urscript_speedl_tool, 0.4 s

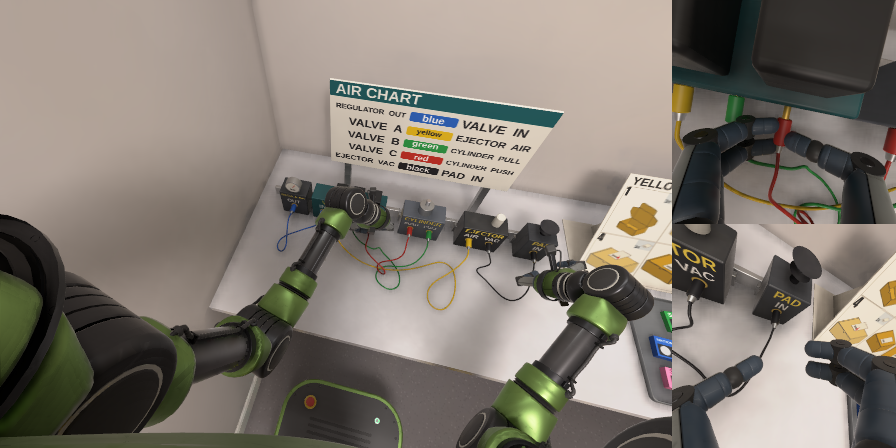R 527 724 324, 43 70 57, 86 -51 -1, 40, tips 0 -29 129, 12 28 131, -12 28 130. L 101 798 493, 4 95 31, 99 0 -12, 5, tips 0 9 126, 12 -13 132, -12 -14 131. Base. Camera 839, 0 84 54, 100 0 0

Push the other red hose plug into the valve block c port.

speedl(in_tool([0.000, 0.000, 0.000, 0.00, 0.00, 0.00]), a=5) # right
rq_move(174) # right
set_thumb([0.000, 0.000, 0.000]) # right
set_index([0.000, 0.000, 0.000]) # right
set_middle([0.000, 0.000, 0.000]) # right
speedl(in_tool([0.005, 0.000, 0.005, 0.00, 0.00, 0.00]), a=5) # left
rq_move(255) # left
set_thumb([0.000, -0.013, -0.014]) # left
set_index([0.000, 0.012, -0.012]) # left
set_middle([0.000, 0.015, -0.012]) # left
set_base([0.000, 0.000, 0.000])
